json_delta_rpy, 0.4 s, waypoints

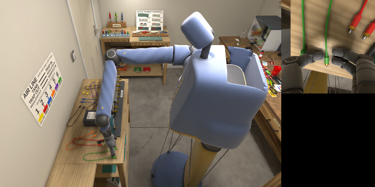R 536 259 853, -8 -4 -100, 51 -86 0, 19, tips 0 -22 159, 15 19 159, -15 21 160. Base. Camera 143 859 2076, 21 -70 -69, -96 -28 0

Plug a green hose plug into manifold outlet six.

{"arm": {"position": {"x": -2.0, "y": -1.8, "z": 0.3}, "rotation": {"roll": 0.0, "pitch": 0.1, "yaw": -0.1}, "grip": 0.15, "thumb": {"thumb_x": 0.0, "thumb_y": -0.3, "thumb_z": -0.2}, "index": {"index_x": 0.0, "index_y": 7.4, "index_z": 4.6}}, "base": {"forward": 0.0, "left": 0.1, "turn_left": 0.0}}
